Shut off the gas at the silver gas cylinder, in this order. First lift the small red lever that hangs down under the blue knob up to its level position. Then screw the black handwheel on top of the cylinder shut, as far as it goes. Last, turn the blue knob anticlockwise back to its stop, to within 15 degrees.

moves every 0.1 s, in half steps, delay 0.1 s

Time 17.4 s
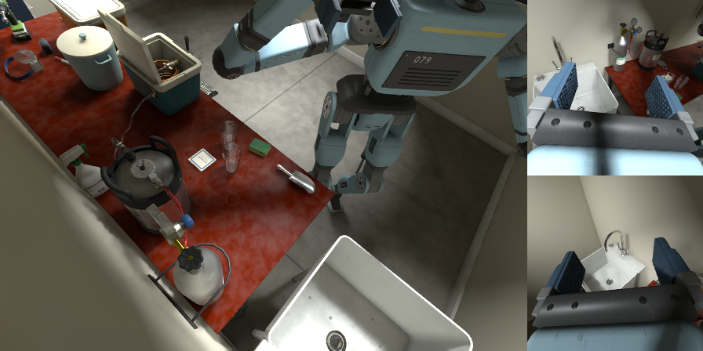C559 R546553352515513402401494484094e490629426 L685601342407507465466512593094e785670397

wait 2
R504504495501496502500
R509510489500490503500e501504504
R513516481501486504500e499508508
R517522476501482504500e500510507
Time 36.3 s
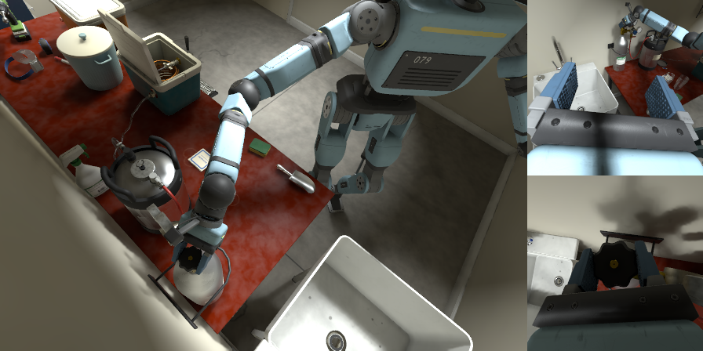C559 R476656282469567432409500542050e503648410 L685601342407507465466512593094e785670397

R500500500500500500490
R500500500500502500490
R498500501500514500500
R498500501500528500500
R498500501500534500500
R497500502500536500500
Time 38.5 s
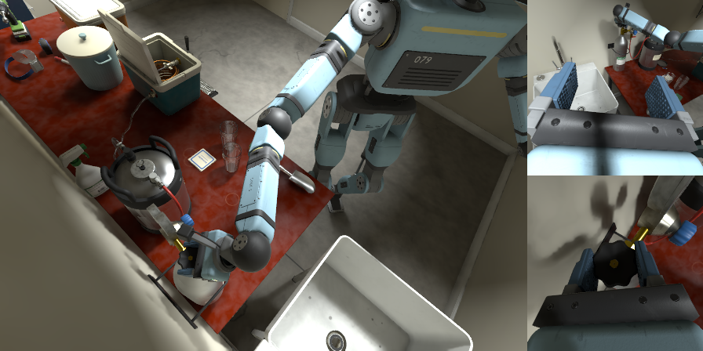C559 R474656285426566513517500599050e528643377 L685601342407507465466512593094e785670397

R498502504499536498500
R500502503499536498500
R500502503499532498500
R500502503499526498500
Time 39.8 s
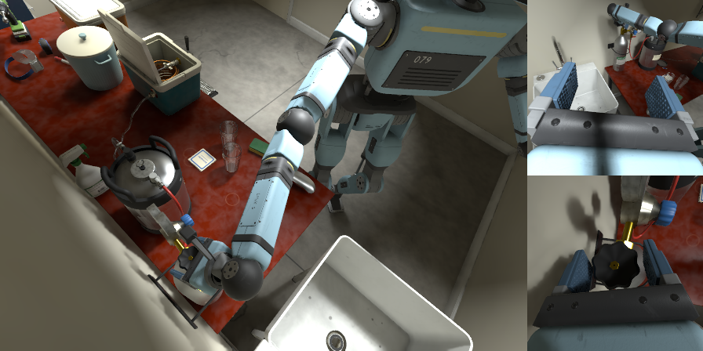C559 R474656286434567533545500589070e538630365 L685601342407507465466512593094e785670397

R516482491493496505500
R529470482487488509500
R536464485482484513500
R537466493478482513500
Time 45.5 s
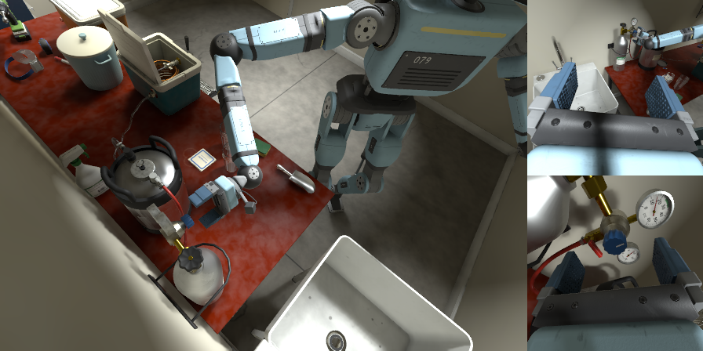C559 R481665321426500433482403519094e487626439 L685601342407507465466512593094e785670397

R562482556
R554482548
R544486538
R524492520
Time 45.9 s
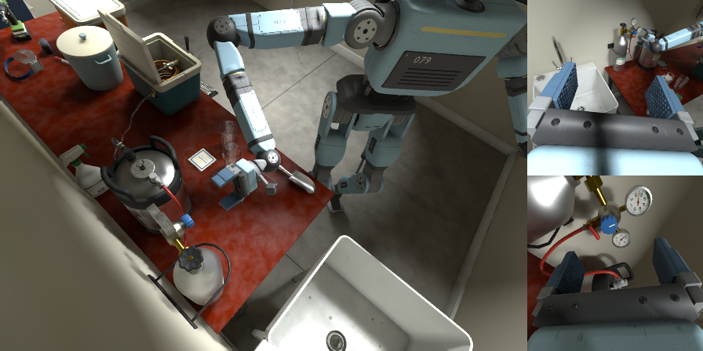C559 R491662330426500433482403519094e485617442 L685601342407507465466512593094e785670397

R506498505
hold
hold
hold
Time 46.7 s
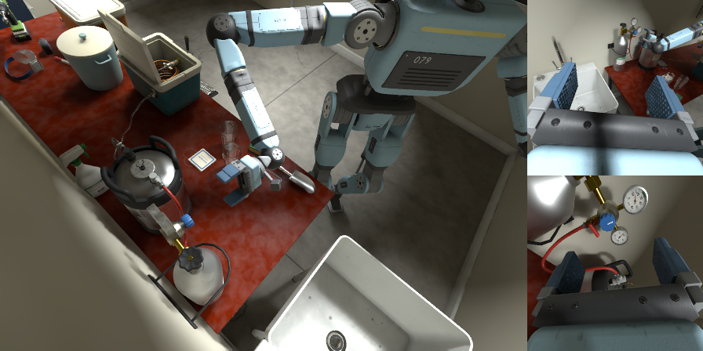C559 R492661331426500433482403519094e485617442 L685601342407507465466512593094e785670397

hold
hold
hold
hold
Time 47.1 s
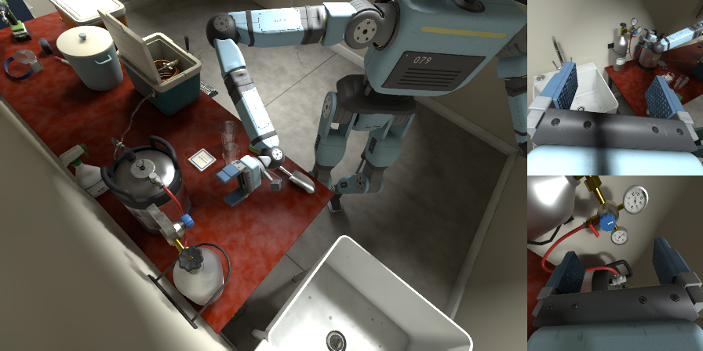C559 R492661331426500433482403519094e485617442 L685601342407507465466512593094e785670397

done
